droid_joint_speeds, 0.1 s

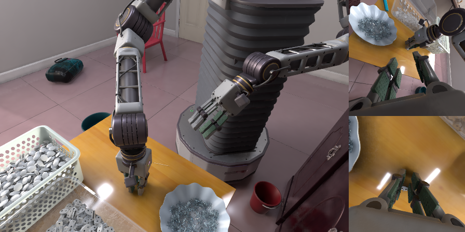R joints 11 44 -18 73 46 -74 25, 516 -520 569, 4 -2 -100, -41 -91 0, 17. L joints 47 2 -85 82 38 -39 -97, 449 -319 730, 22 -71 -67, -11 -70 71, 40. Torso joints 292. Camera 836 -472 1119, -74 13 -65, 15 99 3

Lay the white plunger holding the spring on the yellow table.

[0.01, 0.00, 0.00, -0.01, 0.01, -0.01, -0.01, 0.75, 0.00, 0.00, 0.00, 0.00, 0.00, 0.00, 0.00, 0.64, 0.000]
